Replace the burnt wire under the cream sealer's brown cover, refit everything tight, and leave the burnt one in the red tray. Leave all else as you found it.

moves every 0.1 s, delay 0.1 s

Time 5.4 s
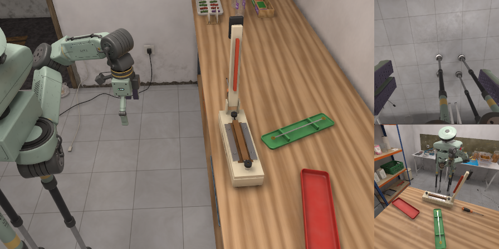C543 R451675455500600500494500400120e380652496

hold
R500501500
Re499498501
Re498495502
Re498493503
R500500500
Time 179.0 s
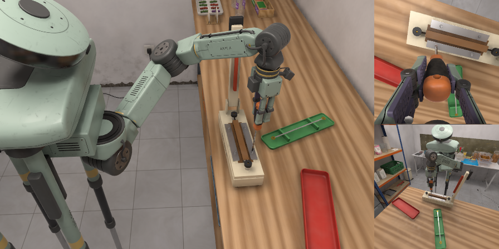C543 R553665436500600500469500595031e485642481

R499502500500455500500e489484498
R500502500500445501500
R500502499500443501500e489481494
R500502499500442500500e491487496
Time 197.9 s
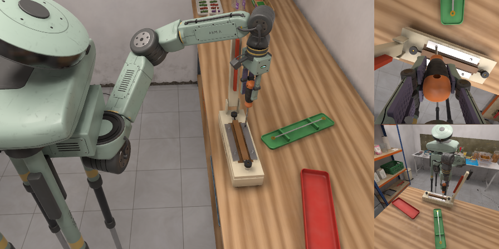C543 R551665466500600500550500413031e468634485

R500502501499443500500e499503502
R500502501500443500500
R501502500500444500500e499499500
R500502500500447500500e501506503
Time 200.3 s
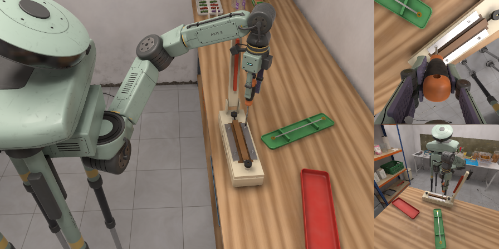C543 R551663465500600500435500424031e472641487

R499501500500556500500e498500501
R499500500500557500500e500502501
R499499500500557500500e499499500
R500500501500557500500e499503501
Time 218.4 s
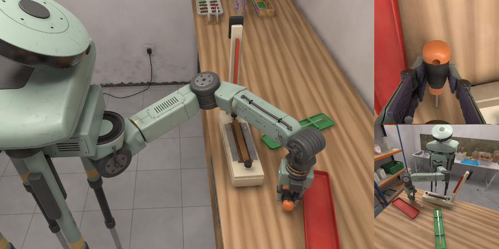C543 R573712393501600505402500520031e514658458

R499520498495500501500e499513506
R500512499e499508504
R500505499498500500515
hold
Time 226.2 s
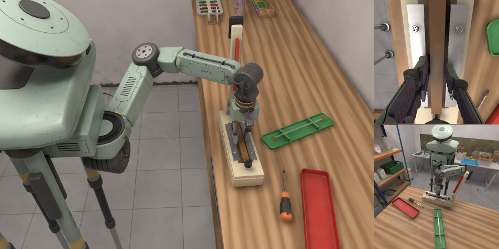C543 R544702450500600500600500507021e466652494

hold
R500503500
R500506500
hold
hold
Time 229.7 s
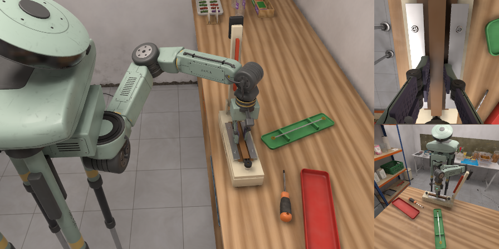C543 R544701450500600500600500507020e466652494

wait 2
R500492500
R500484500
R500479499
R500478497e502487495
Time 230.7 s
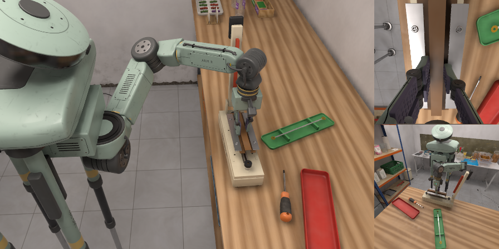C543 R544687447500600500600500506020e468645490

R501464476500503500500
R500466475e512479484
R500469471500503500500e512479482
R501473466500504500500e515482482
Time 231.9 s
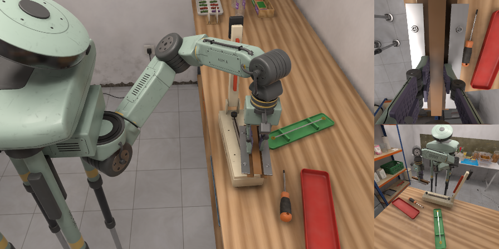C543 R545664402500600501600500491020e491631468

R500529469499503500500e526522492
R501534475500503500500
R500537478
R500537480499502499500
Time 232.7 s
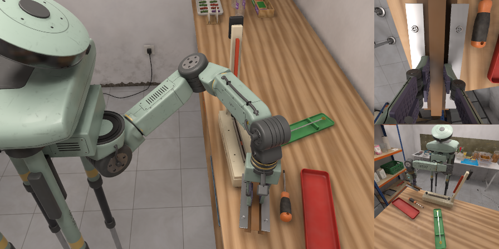C543 R545693379500600500598500483020e507644460

R500528494
R500526496
R500526498
R500523500
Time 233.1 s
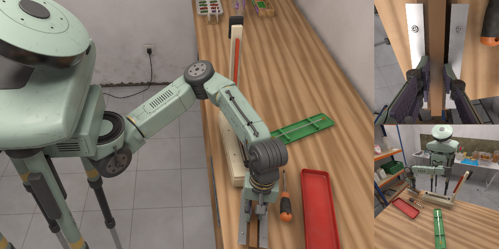C543 R545708376500600501598500482020e511651459

R500521501e501506502
R500517501
R500511500
R500506500
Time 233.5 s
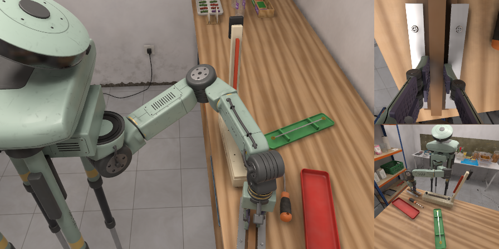C543 R545716376500600500598500482020e512653460

R500503500
R500502500
hold
hold
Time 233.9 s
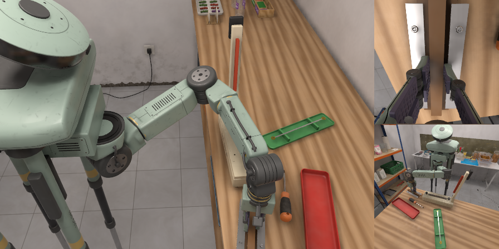C543 R545718376500600500598500482020e512654460

hold
R500500500500501500510
R500500500500501500503
R500500500500500500500
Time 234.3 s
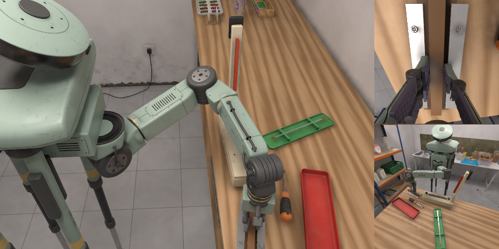C543 R545718376500600500598500481023e512654460

R500498500
R500496500500500500505
R500494500
R500494500
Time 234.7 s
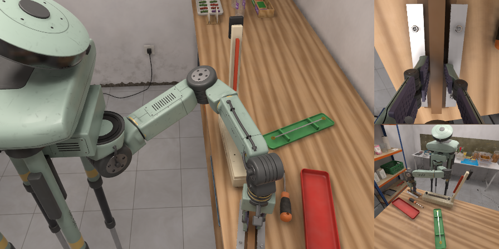C543 R545716376500600500598500481029e512654460

hold
R500499501
hold
R500500500
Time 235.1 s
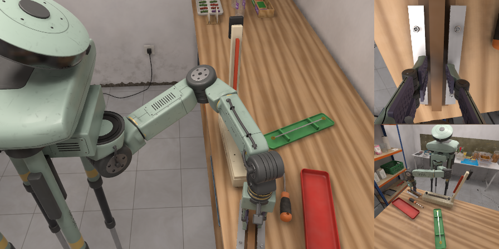C543 R545715376500600500598500481029e512653460

R500498499
R500489500
R500477502500500500506
R500466512501499500500
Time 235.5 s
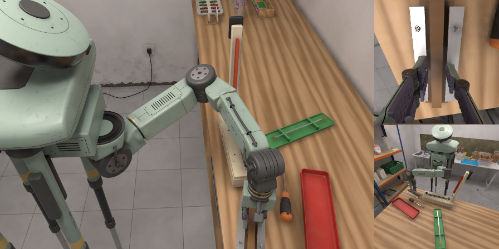C543 R545712376500600500598500481029e512652460

R499460525502498500500e483481512
R498464538503498500500e476481519
R498471549504497500500e472486524
R498479555505497501500e470491527
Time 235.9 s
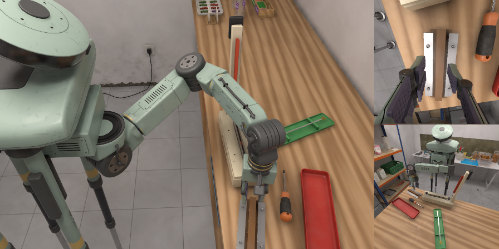C543 R545696389501600503599500484035e504645465

R499484558505497500500e469494526
R499490560505496500500e468498526
R498495561505496500500e468501524
R498498561506496500500e469502522
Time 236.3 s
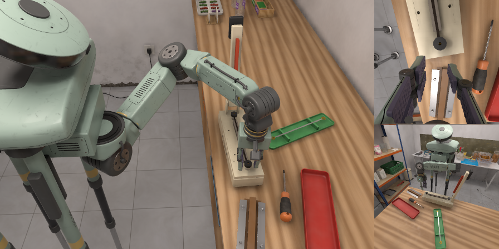C543 R544690414500599510599501489035e491643477

R498500559506497500500e470503520
R498501559505497500500e470503518
R498501561505496500500e470503516
R498500561506496500500e472503513
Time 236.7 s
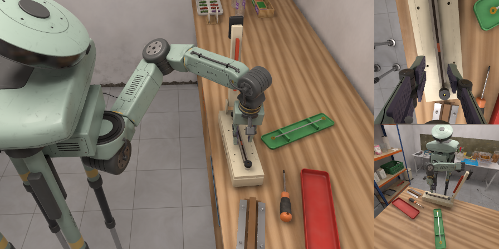C543 R544690440500599517600501495035e477644486

R498500560506497499500e473503511
R498500557505497499500e476503509
R499500555505497499500e479503508
R499500542504498499500e486502505
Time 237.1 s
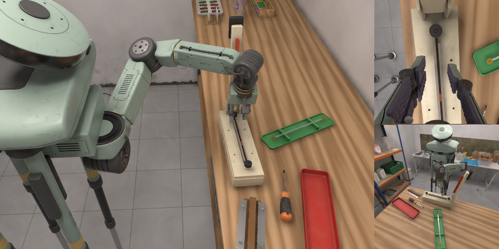C543 R543690467500597524600500500035e465646492

R499500528503498500500e491501503
R500500514
hold
hold
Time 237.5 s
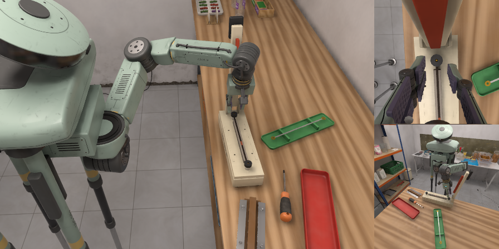C543 R543690477499596527600500502035e460647494

hold
hold
R500508501
R500516503
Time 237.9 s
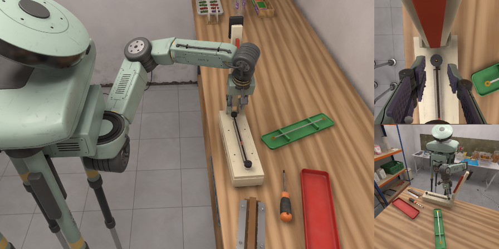C543 R543690477499596527600500502035e460647493

R500518504
R500516504
R500514503
R500512503
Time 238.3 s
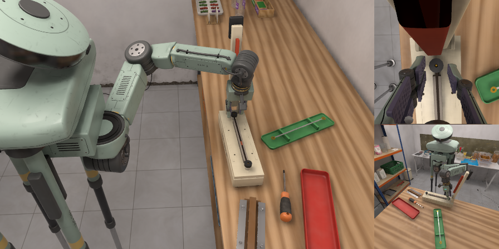C543 R543697479499596527600500502035e460651495

R500507502
R500502500501500499479
hold
R500500500500500500500
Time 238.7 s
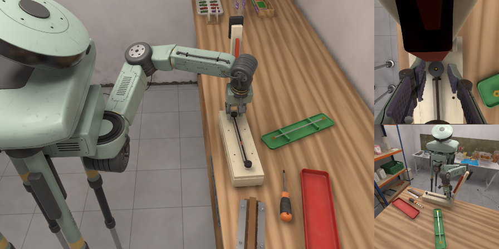C543 R543700479500596528600500502035e460653496

Re499497499
R500500500
hold
hold
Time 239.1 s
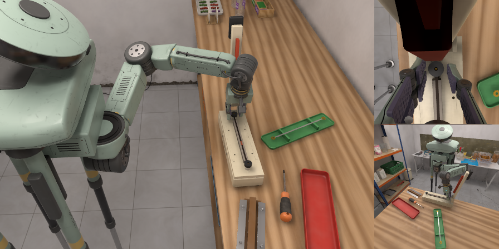C543 R543700479500596528600500502031e459652495

hold
hold
hold
R500500500500498500500
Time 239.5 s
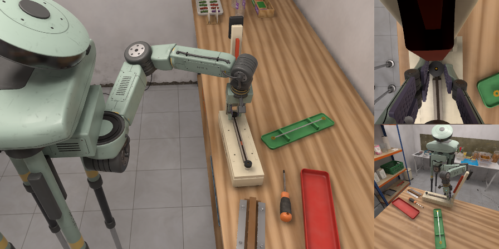C543 R543700479500596528600500502023e459652495

R500500500500489500500
R501500501500478500500
R501500501500473500500
R501500501500473500500e512494495
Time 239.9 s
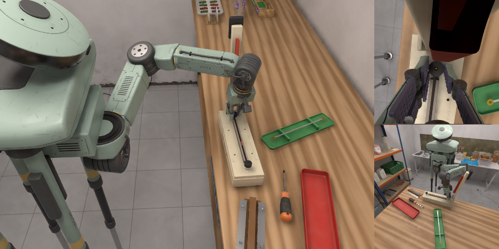C543 R543700479494596527597500524023e462651495

R501500501500474500500
R501500501500475500500
R500500500500484500500
R500500500501495500510
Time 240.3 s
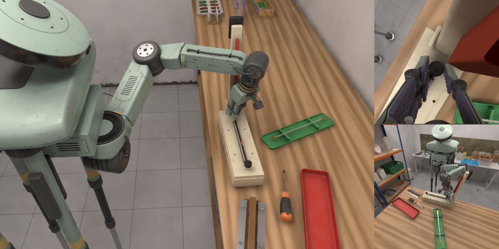C543 R543700480484596522582500558023e467650493

R499500500501500500509
hold
hold
R500500500500502500500
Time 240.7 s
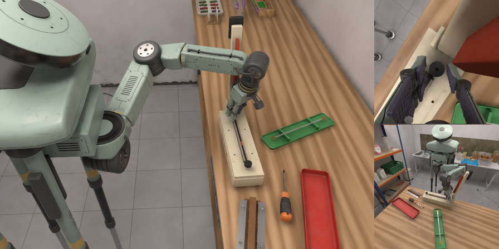C543 R543700480484596523581500559032e467650493

R500500500500511500500
R500500500500521500500
R499500499500526500500e489500503
R499500499500527500500
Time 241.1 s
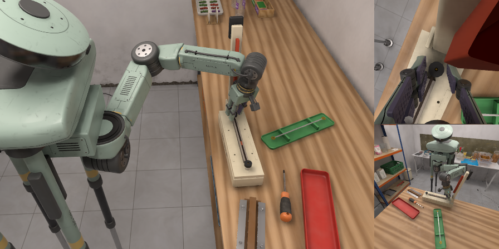C543 R543700480489596526592500540032e465651493

R499500500500527500500
R499500500500525500500
R499500500500515500500
R500500499500505500481
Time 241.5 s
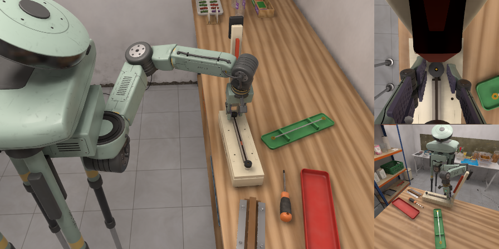C543 R542700480499596528600500503032e460652495

hold
hold
hold
hold
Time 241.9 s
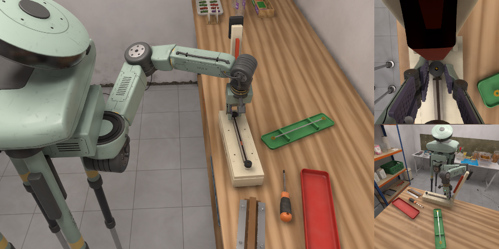C543 R542700479500596528600500502024e459652496

hold
R500500500500498500500
R501500501500489500500e505494497
R501500501500478500500
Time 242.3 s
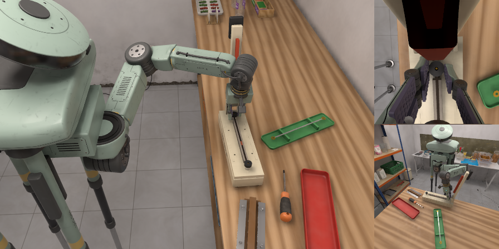C543 R542700479499596528600500505023e460652496

R501500501500474500500
R501500501500473500500
R501500501500473500500
R501500501500475500500e509496496
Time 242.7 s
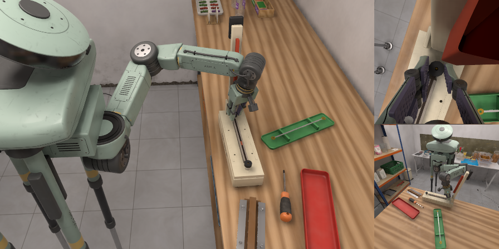C543 R543700479488596525590500543023e465651494

R500500501500485500500
R500500500501495500510
R500500500501499500509
hold
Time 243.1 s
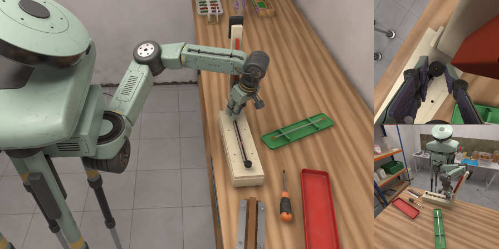C543 R543700480484596522581500559028e467650493

hold
hold
hold
R500488497500501500500
R500478493499505501500
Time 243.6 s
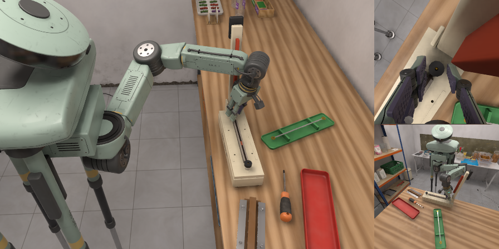C543 R543699479484596523581500559033e467649492

R501481486496521504500
R502491481492538507500e504497497
R502497480490547509500e502492496
R501499480491549509500e503497498
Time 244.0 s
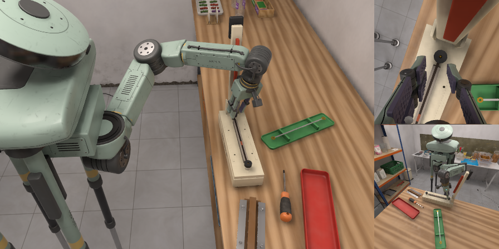C543 R544693474485597521595508531033e468647491

R501500480491549508500e506505500
R502501479490551508500e504499498
R502500480491550508500e504498498
R501499480492551507500e507506500
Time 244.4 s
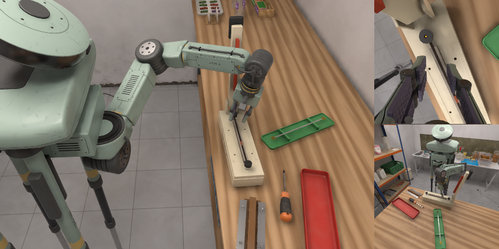C543 R544693465488598518588519456033e470646490

R501500479492552507500e506504499
R501501480492552507500e504499498
R501500480492551506500e506504499
R502500480492551505500e505503499
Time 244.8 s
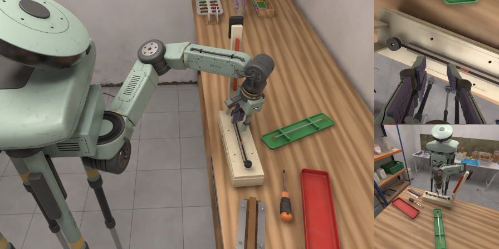C543 R545692456490598515529517406033e472647490

R502501480493551505500e505499497
R501500479494552505500e509505498
R501500479494551504500e508504498
R502500480494551503500e505500498
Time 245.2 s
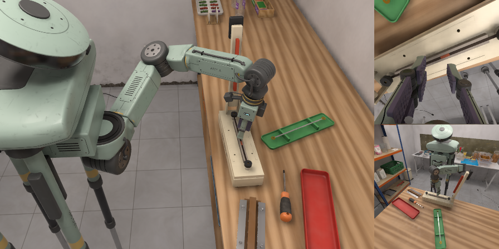C543 R545692447492599512453507412033e475649489

R501500481494551503500e508505498
R501500480494553503500e507501497
R502501479495553502500e508502497
R502500479496551501500e510505497
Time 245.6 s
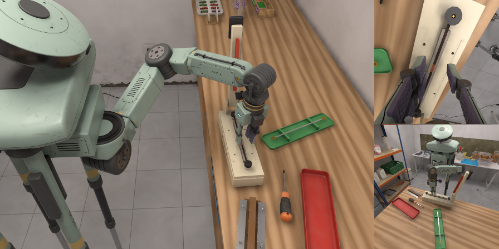C543 R546693438495600507404497471033e478649488

R501500480496551501500e507501496
R501500480496552501500e509503496
R501500480496553501500e509502496
R502500480497551500500e508501496
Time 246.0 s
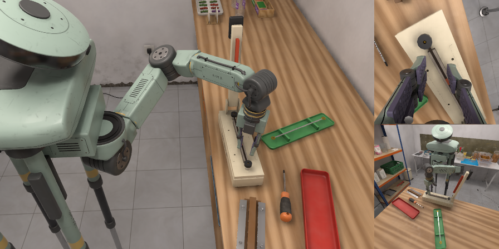C543 R546692428498600504417496556033e483651486

R501501482497546499500e509506496
R501502485498540499500e510512498
R501508490499527500500e508511499
R500514494499514500500e501502500
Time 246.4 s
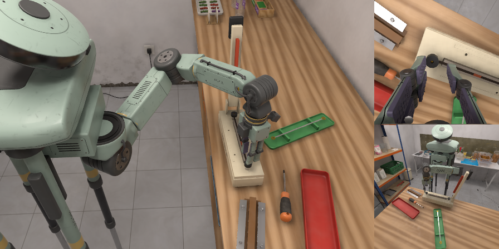C543 R547693421500600501463499593033e486653484

R500516498499505500500e495494501
R500514500e495496502
R500509501
R500503501500499500480
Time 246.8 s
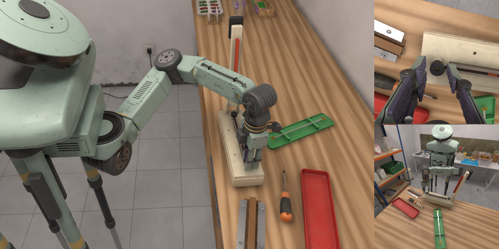C543 R547700420500600500476500597033e486653485

R500500500
hold
hold
hold
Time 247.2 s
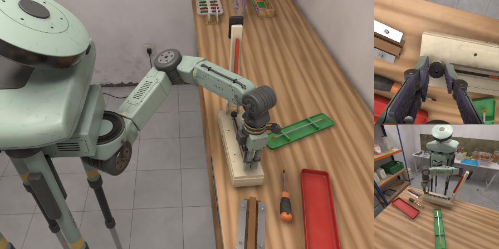C543 R547700420500600500475500597023e486653485

hold
R501500499500497499500
R501500499500480499500
R501500499500461500500e495486498
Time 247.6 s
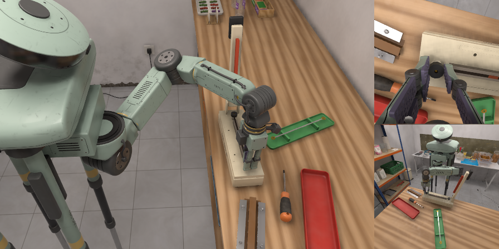C543 R547700420500600501474499597022e486653485

R501500499500451500500
R501500499500450500500
R501500499500451499500e499498500
R501500499500450499500
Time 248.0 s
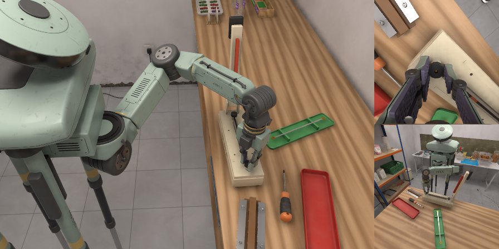C543 R547700420500600501421499561022e484648484

R501500499500450499500e499498500
R501500500500450499500
R501500500499451499500e498497500
R501500500499450499500e500503501
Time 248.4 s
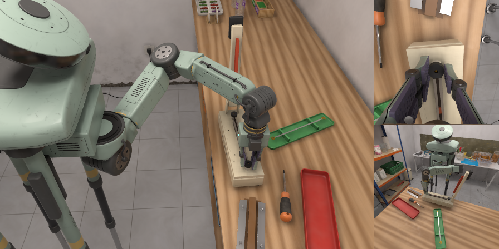C543 R547700420500600501402500483022e483646484

R501500500500450499500
R501500500500450499500e501504501
R500500500500450499500
R500500500500452499500e500501500
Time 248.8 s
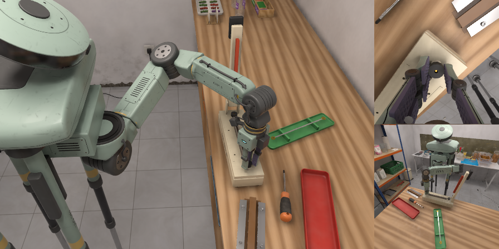C543 R547700420500600500440500420022e484647484

R500500500500451500500e500501500
R500500500500454500500
R500500500500471500500
R500500500500490500512
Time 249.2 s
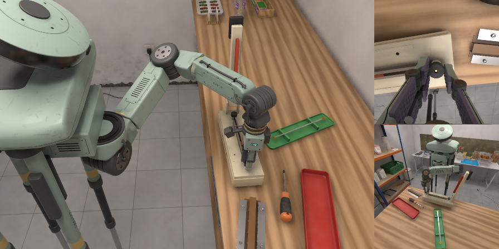C543 R547700420500600500499500400022e483646484

hold
hold
hold
R500498499500501500466
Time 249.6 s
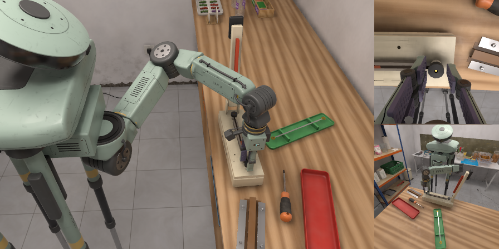C543 R547700420500600500508500400035e483646483

R500488498
R499478501501500500500
R495482524503500500500e485491505
R492492549504500500500e471497514
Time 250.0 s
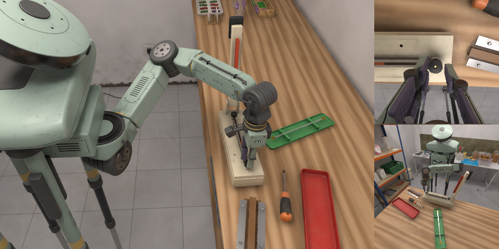C543 R547695420500600501507501400021e483644483

R490497563505500501500e465501517
R489499563506500501500e466503515
R489499564507500501500e466503514
R489500564506500501500e468504512
